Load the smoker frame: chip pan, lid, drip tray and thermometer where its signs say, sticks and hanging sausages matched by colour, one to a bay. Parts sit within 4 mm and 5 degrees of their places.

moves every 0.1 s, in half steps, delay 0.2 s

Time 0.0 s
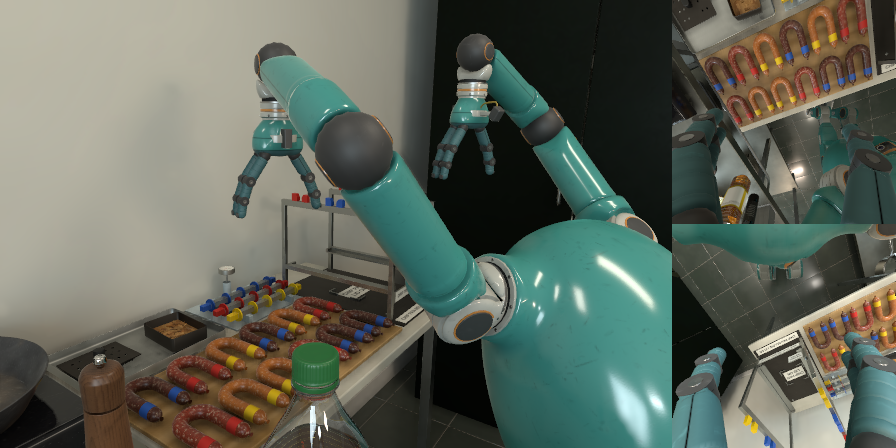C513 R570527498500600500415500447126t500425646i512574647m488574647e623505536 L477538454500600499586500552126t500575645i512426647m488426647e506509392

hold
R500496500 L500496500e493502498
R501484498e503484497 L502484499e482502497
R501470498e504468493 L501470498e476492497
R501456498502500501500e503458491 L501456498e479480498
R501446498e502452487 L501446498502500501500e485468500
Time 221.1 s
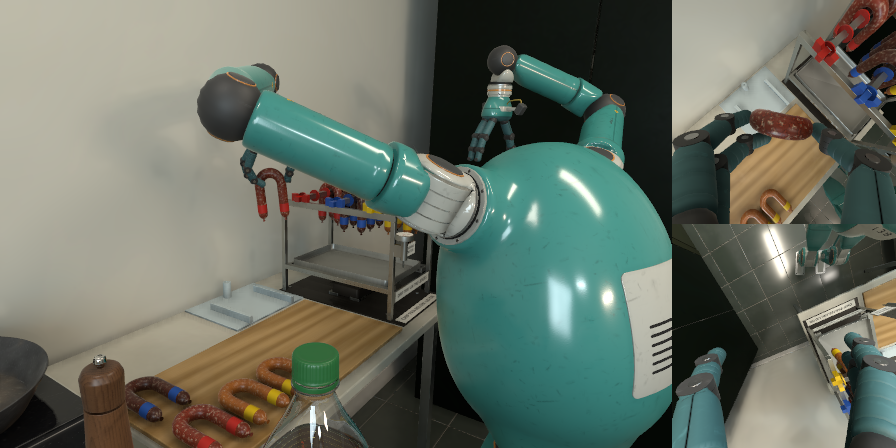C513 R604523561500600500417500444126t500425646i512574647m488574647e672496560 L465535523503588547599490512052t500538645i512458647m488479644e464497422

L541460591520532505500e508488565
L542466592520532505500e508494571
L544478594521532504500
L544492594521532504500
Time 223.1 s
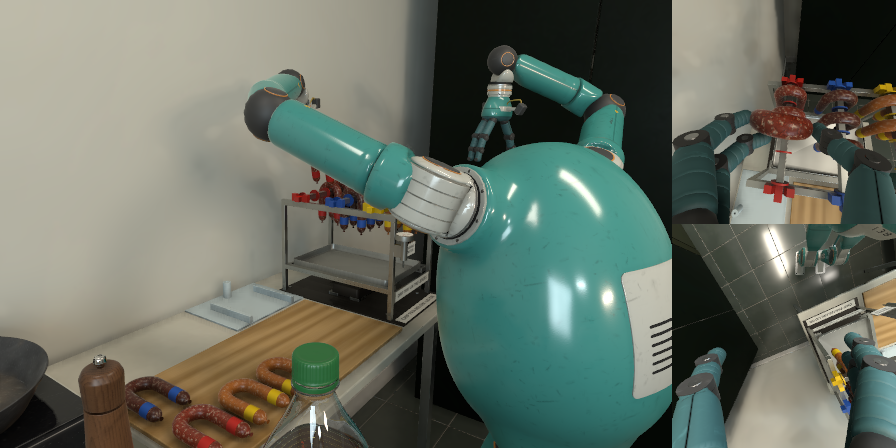C513 R604523561500600500417500444126t500425646i512574647m488574647e673496560 L490526576528575560588506452052t500538645i512458647m488479644e471499467

L501512501472490518500
L501528501478492515500
L501556501
L500580500497498503500
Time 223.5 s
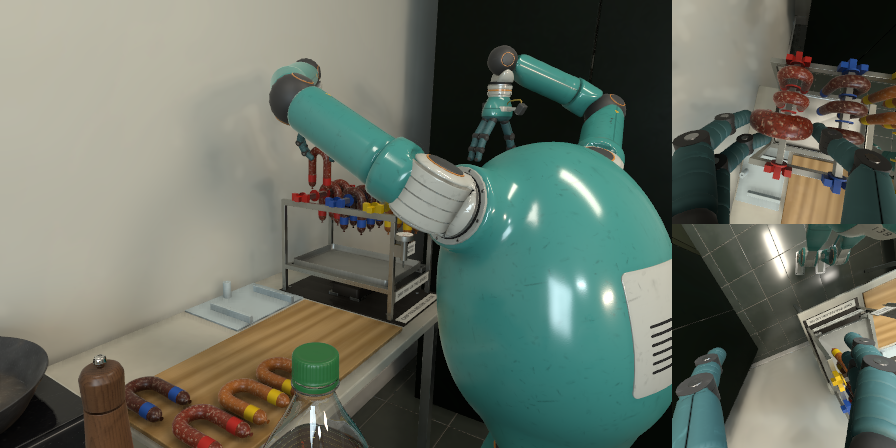C513 R604523561500600500417500444126t500425646i512574647m488574647e673496560 L490528576514589544590508457052t500538645i512458647m488479644e481493477

L497584500
L497572500500500500500
L500554500
L503538500e494510500
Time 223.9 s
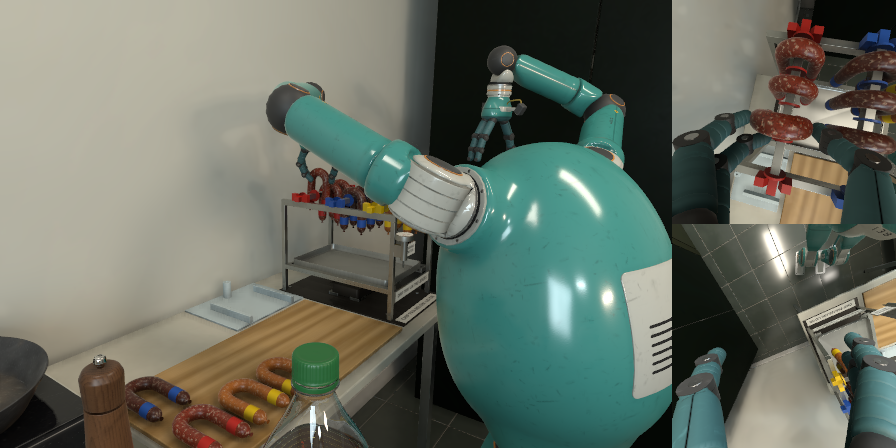C513 R604523561500600500417500444126t500425646i512574647m488574647e673496560 L490544576511591541590509458052t500538645i512458647m488479644e479497478

L500522500e499502501
L500512500
hold
hold
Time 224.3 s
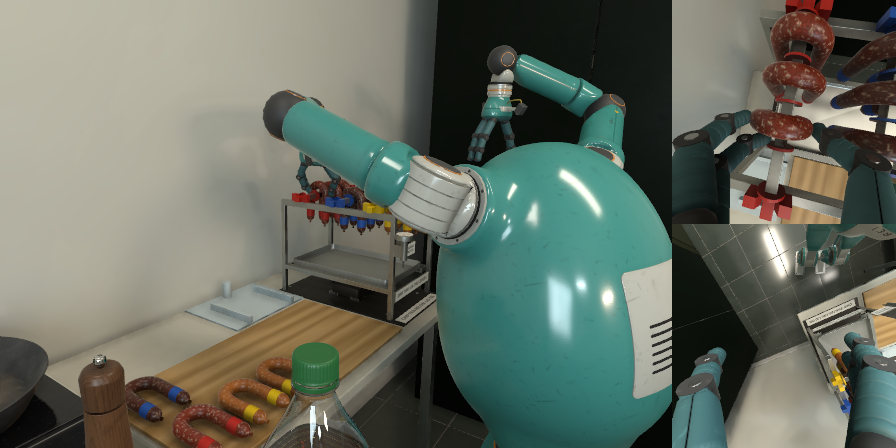C513 R604523561500600500417500444126t500425646i512574647m488574647e673496560 L490552576511591541590508458052t500538645i512458647m488479644e478500478

hold
hold
L500500500
hold
hold
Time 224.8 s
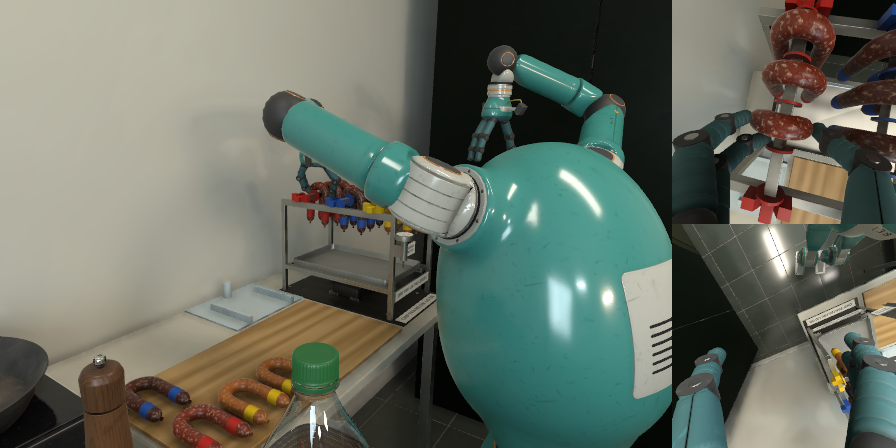C513 R604523561500600500417500444126t500425646i512574647m488574647e673496560 L490552576511591541590508458052t500538645i512458647m488479644e477500478

L500496500
L500494500499502501500
L501496501496502504500
L501502501496502507500
L501504501
L501506499
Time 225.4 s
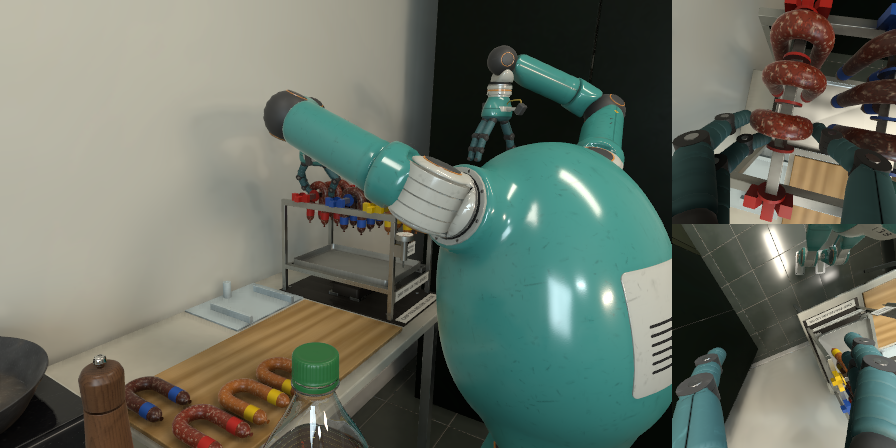C513 R604523561500600500417500444126t500425646i512574647m488574647e673496560 L490552576510591539590509457052t500538645i512458647m488479644e478500479

hold
hold
hold
hold
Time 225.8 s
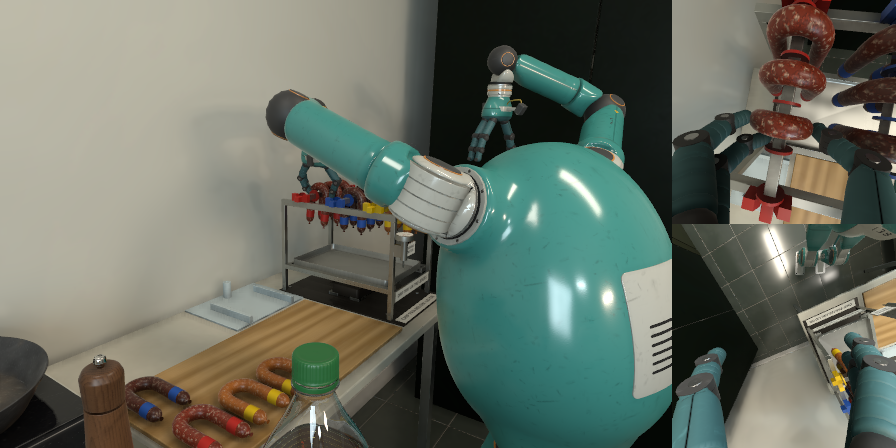C513 R604523561500600500417500444126t500425646i512574647m488574647e673496560 L491553576508592539589511456052t500538645i512458647m488479644e479500479

hold
Lt500488498i500518498
Lt500496500i500506500
Lt500501500i500499500m500499500
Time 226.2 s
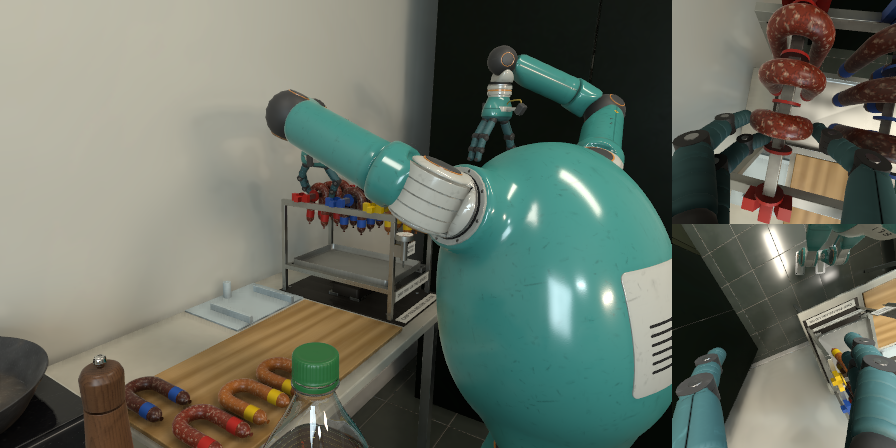C513 R604523561500600500417500444126t500425646i512574647m488574647e673496560 L491553576508592539589511456052t500538645i512458647m488479644e479500479

Lt500502500i500498500m500498500
Lt500503500i500497500m500496500
Lt500503500i500497500m500495500
Lt500511500i500489500m500478502
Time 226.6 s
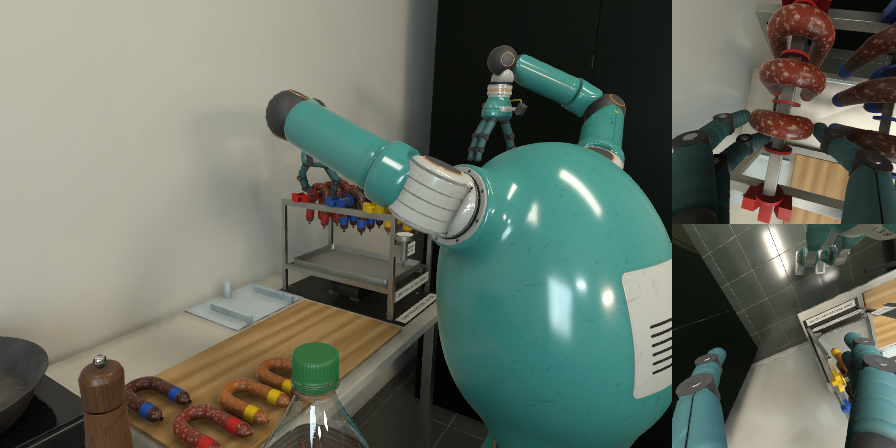C513 R604523561500600500417500444126t500425646i512574647m488574647e673496560 L491553576508592539589511456056t500540645i512455647m488478644e479500479

L500502500t500511500i500491500m500478503
Lt500507500i500496500m500481502
Lt500501500i500503499
Li500505500
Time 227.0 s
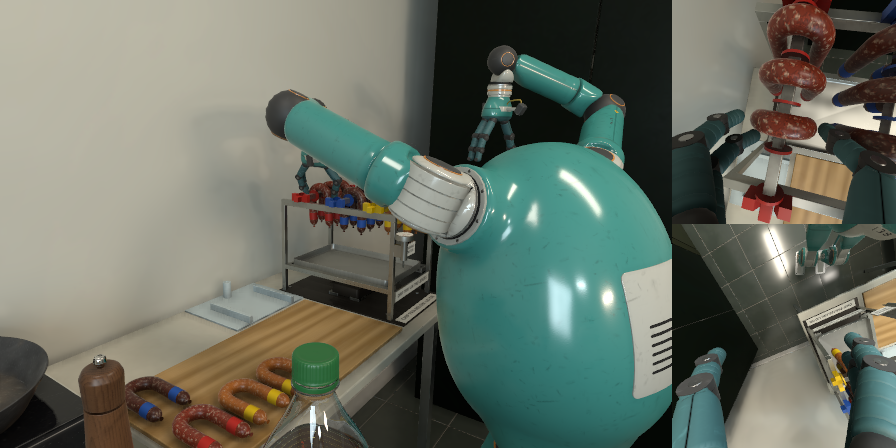C513 R604523561500600500417500444126t500425646i512574647m488574647e673496560 L491553576508592539589511456078t500549645i512447647m488461646e479500479

Lt500498500i500504500m500498500
Lt500499500
hold
hold
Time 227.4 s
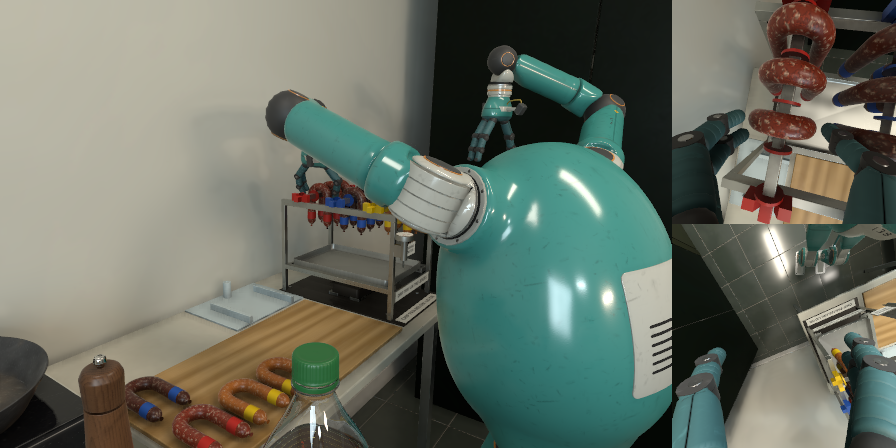C513 R604523561500600500417500444126t500425646i512574647m488574647e673496560 L491553576508592539589511456082t500550645i512450647m488453647e479500479

hold
hold
hold
hold
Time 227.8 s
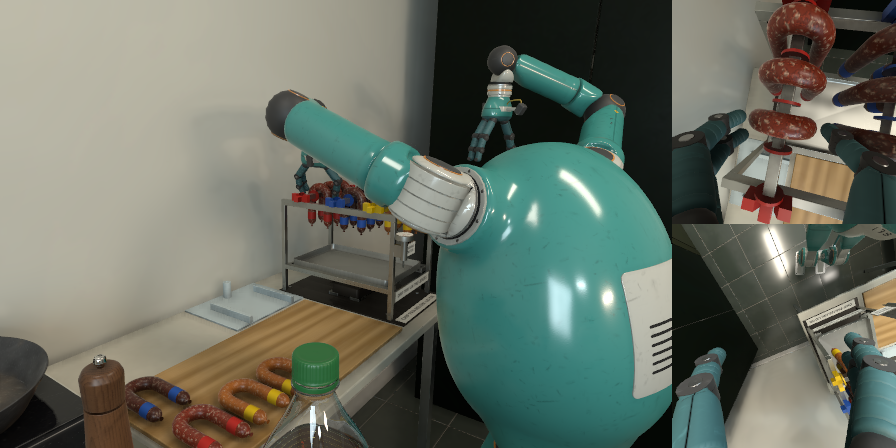C513 R604523561500600500417500444126t500425646i512574647m488574647e673496560 L491553576508592539589511456081t500550645i512451647m488452647e479500479

hold
hold
L499490499
L497478494
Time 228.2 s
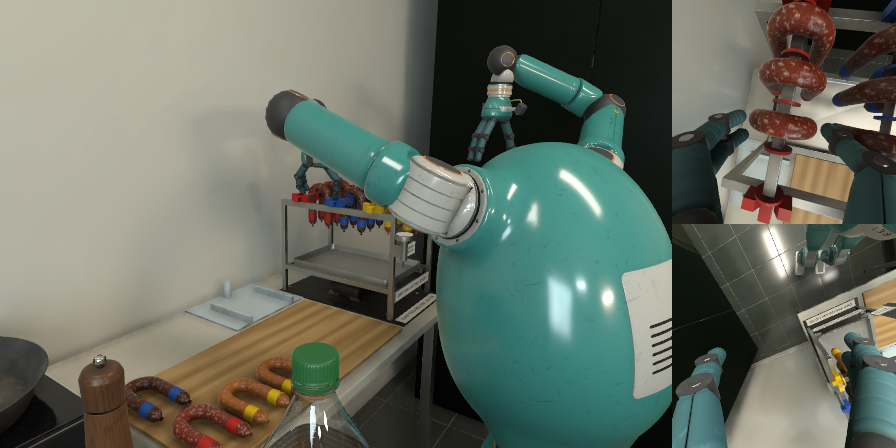C513 R604523561500600500417500444126t500425646i512574647m488574647e673496560 L491553576508592539589511456081t500550645i512451647m488452647e479500479

L497458489497498500500
L497444483496496499500
L494442478487490493500
L489452468478480488500
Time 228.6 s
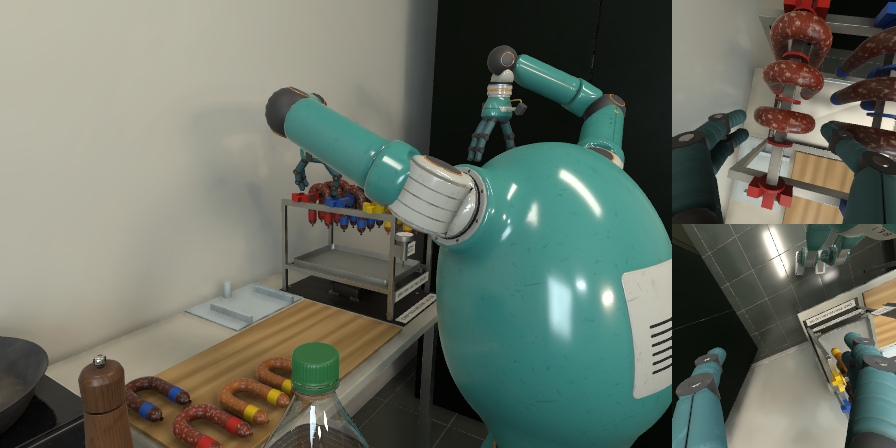C513 R604523561500600500417500444126t500425646i512574647m488574647e672496560 L490548575508592538590510457081t500550645i512451647m488452647e479498478

L487470458474476487500
L484486450474476487500
L484502438474476487500
L484514430473476488500
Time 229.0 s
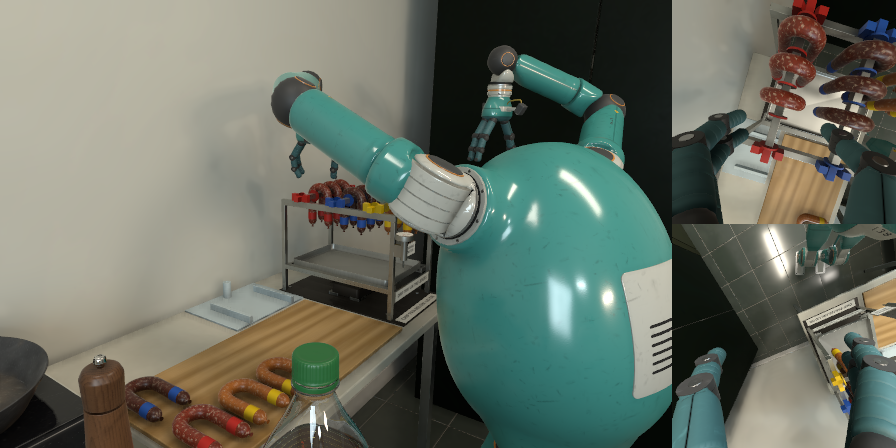C513 R604523561500600500417500444126t500425646i512574647m488574647e673496560 L488538568511596526595498467081t500550645i512451647m488452647e481494478

L484524424470476488500e481498471
L484532421471476490500
L485538417471476490500
L485546414471476490500
